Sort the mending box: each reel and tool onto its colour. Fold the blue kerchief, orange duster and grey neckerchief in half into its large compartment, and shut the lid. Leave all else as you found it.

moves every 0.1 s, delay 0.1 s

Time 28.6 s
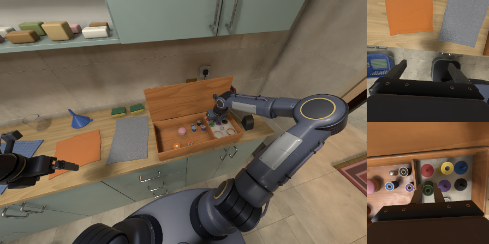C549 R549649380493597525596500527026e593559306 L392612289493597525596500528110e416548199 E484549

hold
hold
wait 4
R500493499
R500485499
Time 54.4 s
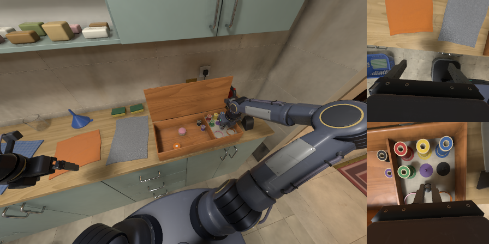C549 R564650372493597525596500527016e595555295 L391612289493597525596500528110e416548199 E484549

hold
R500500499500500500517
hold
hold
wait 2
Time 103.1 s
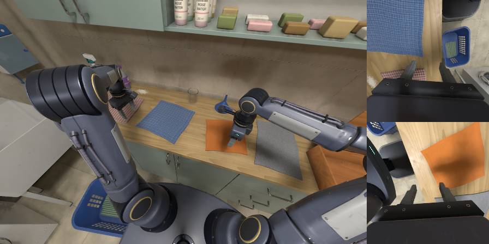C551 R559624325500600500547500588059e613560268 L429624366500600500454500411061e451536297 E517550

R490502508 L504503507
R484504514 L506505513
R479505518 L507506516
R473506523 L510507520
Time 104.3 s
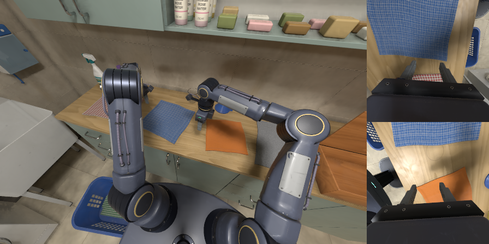C551 R526632355500600500546500589059e586573304 L442635394500600499454499411061e463551322 E517550

R464509532 L510520522
R465509532501499500500 L508524516
R467511530 L506525510501499500500
R473517525 L503526505e505515511
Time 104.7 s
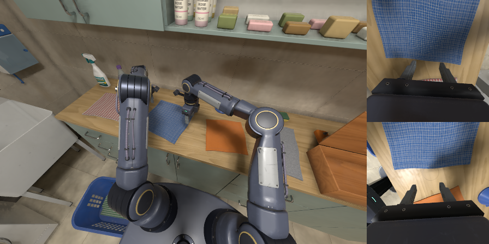C551 R511637369500600499546500589059e565581313 L446644403500600499454499411061e465561331 E517550

R480525519 L502526501e505513510
R490532511 L501522499
R496534504 L501517499
R499531500e503519505 L501513499
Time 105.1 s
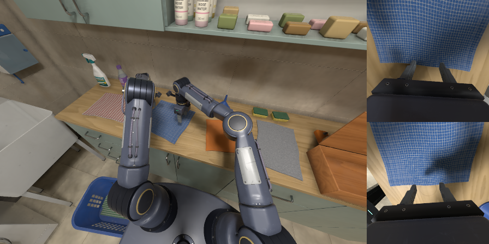C551 R502647377501600500545500589059e551590317 L447655405500600500455500411061e467566335 E517550

R500525499 L501509499
R501517499 L500506499
R501511499 L500505498
R501508499 L500505498
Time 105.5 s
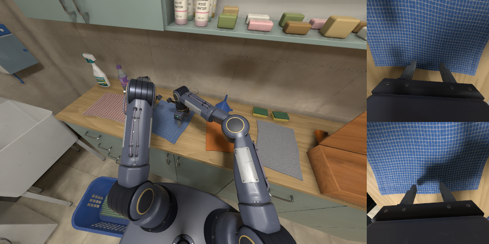C551 R501658378500600500545500589059e552595318 L447660405500600500455500411061e466567336 E517550

R501507499 L501505499
R501506498 L501505499
R501505498 L501504499
R500503499
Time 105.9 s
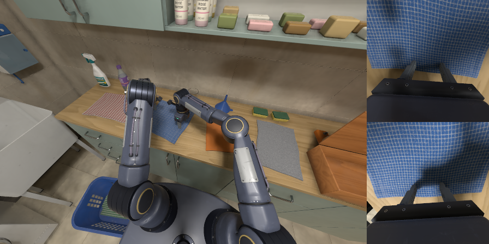C551 R501662378500600500545500589059e553597319 L447662405500600500455500411061e466569337 E517550

R500501499 L500500499500500500497
L500500499500500500509
hold
hold
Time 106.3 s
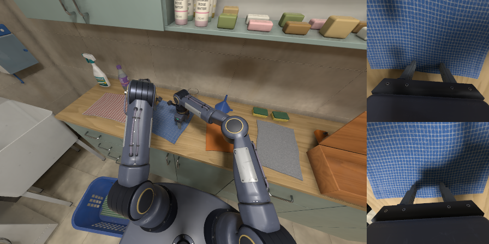C551 R501663378500600500545500589059e553597319 L447663405500600500455500411060e466569337 E517550

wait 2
R501501499 L500501499
R501502499500500500494 L500501499500500500493
hold
R501501499500500500494
L501501498500500500504
L501501498
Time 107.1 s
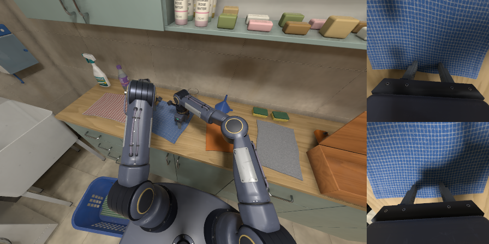C551 R501663378500600500545500589054e552598319 L447663405500600500455500411053e466569338 E517550

hold
R501501499500500500493 L501501499500500501494
hold
hold
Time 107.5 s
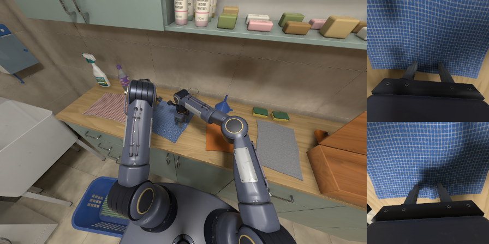C551 R501663378500600500545500589047e552598319 L447663405500600500455500411054e466569338 E517550

hold
hold
hold
R501501498500500500494 L500501498500500500494
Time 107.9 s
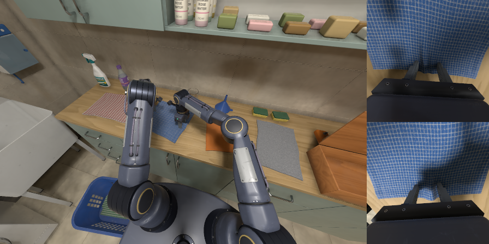C551 R501663378500600500545500589047e552598319 L447663406500600500455500411047e466569338 E517550

hold
hold
hold
R501501499
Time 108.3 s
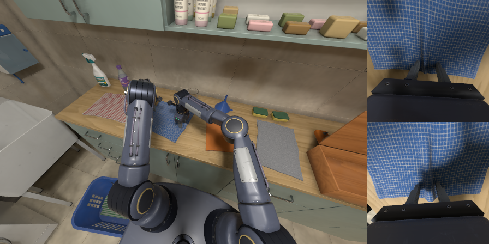C551 R501663378500600500545500589041e553598319 L447663405500600500455500411042e466569338 E517550

hold
hold
R501501499500500500494 L501501498500500500493
hold
hold
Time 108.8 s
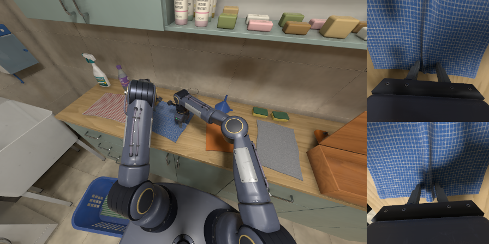C551 R501663378500600500545500589035e552598319 L447663405500600500455500411042e466569337 E517550

L500501498500501500504
hold
hold
hold
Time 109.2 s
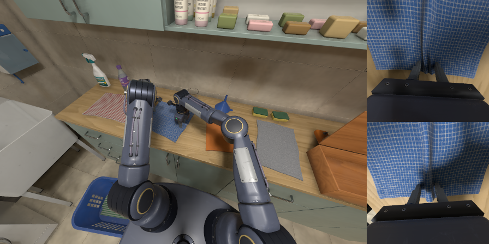C551 R501663378500600500545500589035e552598319 L447663405500600500455500411035e466569337 E517550

R501501499500500500494 L501501499500500500494
hold
R501501499500500500494
hold
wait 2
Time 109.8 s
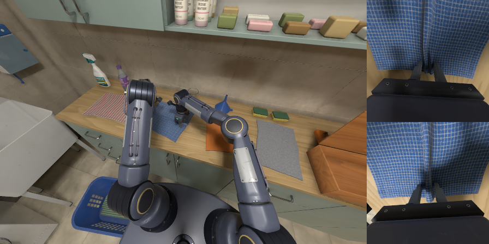C551 R501663378500600500545500589030e552598319 L447663405500600500455500411029e466569337 E517550

R501501499500500500493 L500501498500500500494
hold
hold
hold
R501501499500500500494 L501501499499499500494
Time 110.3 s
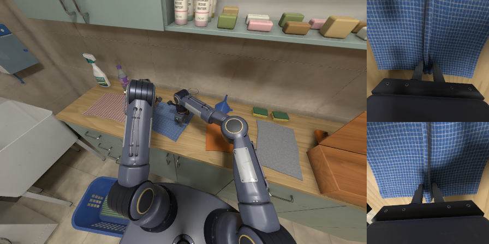C551 R501663378500600500545500589023e552598319 L447663405500600501455501411023e466569337 E517550

hold
L500501499500500500500
hold
R501501498501501500494 L500501498500500501493
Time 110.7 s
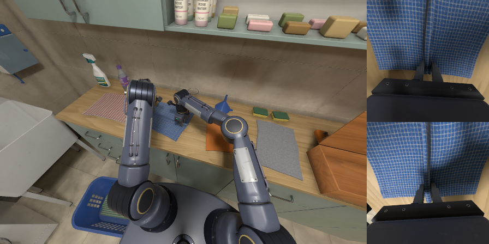C551 R501663378500600500545500589017e552598319 L447663405500600500455500411018e466569338 E517550

hold
R501501499500500500500 L501501498500500500500
hold
R501501499500500500496 L500501499500500500495
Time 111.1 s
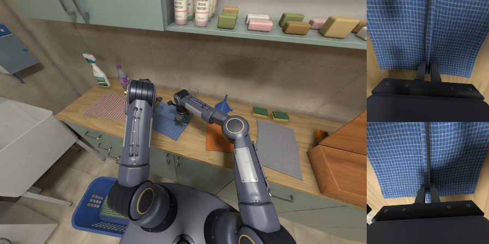C551 R501663378500600500545500589012e553597319 L447663405500600500455500411013e466569337 E517550

hold
hold
hold
R501502499500500500495 L501501498500500500495
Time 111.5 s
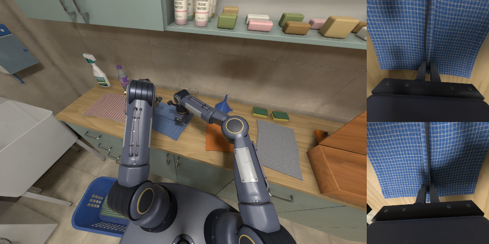C551 R501663378500600500545500589009e553597319 L447663405500600500455500411010e466569338 E517550

R501502499500500500495
L500502498500500500495
hold
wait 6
R501496498 L500496498
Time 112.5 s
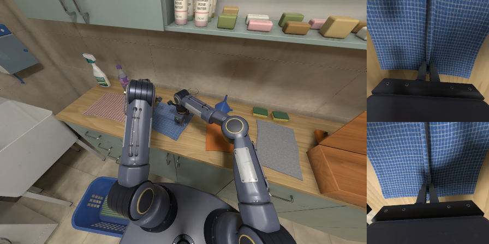C551 R501663378499600500545500589007e553598319 L447663406501600500455501411008e466569338 E517550

R501489497 L500489498
R500481497 L500481497
R500474497 L500474497
R501469497 L500469496e503490493
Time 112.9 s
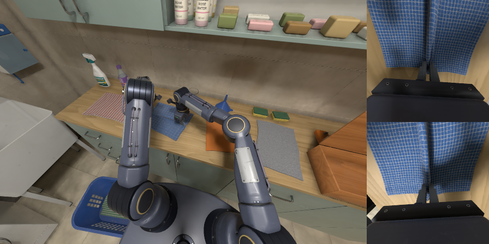C551 R501657377500600500545500589006e553595318 L447658405500600500455500411007e466567336 E517550

R501468497 L500468497
R500467497 L500468497
R500467496 L499467497
R501469496 L500468496
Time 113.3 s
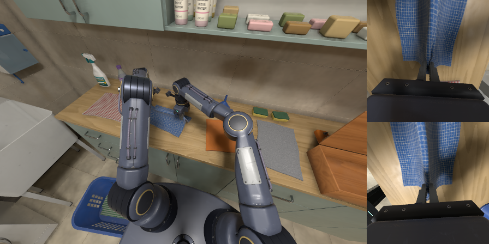C551 R501644377499600500545500589006e552589316 L447644404500600500455500411007e466561332 E517550

R502470496e495492497 L502469496
R504472494 L504471494
R507475491500500499500 L507474492
R512476488500499499500 L511477488
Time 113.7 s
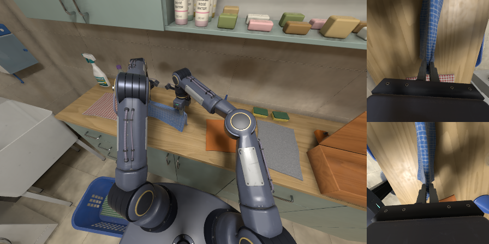C551 R502631375500600500545500589006e551584315 L447631402500600500455500411007e465557328 E517550

R517479487 L515479484500499501500
R524483483500498500500 L521482479500498501500e511483481
R528486479 L526485475500498500500e512483478
R531487478500498500500 L529487474500498500500e511483477
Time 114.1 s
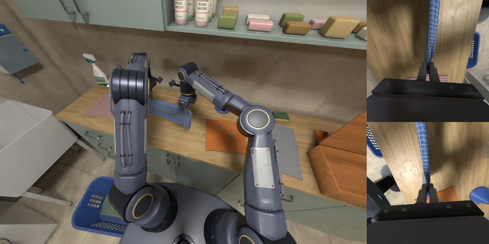C551 R510623369500600500543499590006e560577312 L455624395500600500457500410007e468550320 E517550

R531489478499497500500 L529489473499498500500
R532489477499497500500e538490485 L530489472499497500500
R532489477500498500500e537492484 L530489472
R532489477500498500500 L530489473500498500500
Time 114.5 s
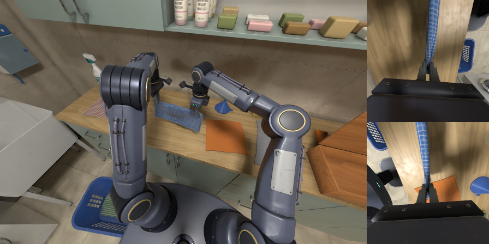C551 R523619360500600500540500592006e576571306 L467619384500600500460500408007e471542309 E517550

R533489476499498500500 L531489472500497500500
R533489476499498500500 L531489472
R532490477500497500500 L529489472499498500500e505492478
R532489476500497500500 L530489472499497500500
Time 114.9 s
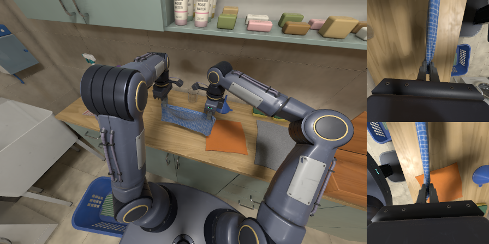C551 R537614350500600500537500593006e590566297 L480615372500600500463500407007e472537298 E517550

R532489476e526493474 L531489472
R532489477499498500500 L530489472500498500500
R532490477499497500500 L530490472500498500500
R530490478 L528490473500498500500
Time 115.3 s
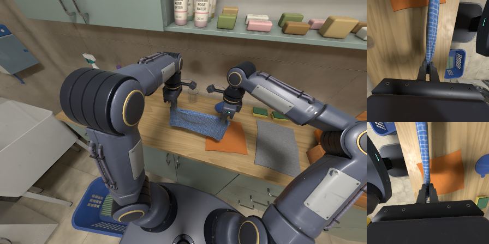C551 R550610341499600500533500594006e602562285 L493610361500600500466500406007e472534288 E517550

R528490480500498499500 L526490475500498500500
R523491483500498499500e513496477 L522492479499498500500e505499488
R519493486 L518494483499498500500e507499491
R514495490500499500500 L513495488e504499493
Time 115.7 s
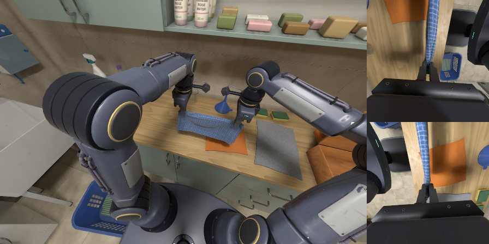C551 R562606333500600500531500595006e609558273 L504606351500600500469500405007e472532282 E517550

R508497492 L508496491e502500496
R503498496
R501499498
hold
